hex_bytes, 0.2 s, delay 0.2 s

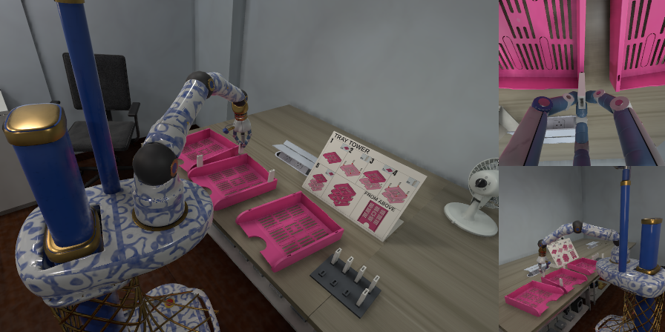R 38 699 1230, 15 98 12, -10 -10 99, 6, tips 0 -12 146, 12 6 146, -8 4 146. Base. Camera 822, 5 56 83, 100 -10 0

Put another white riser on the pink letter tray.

80D7F585F80080C809FFF800800800800800800800800800800800800
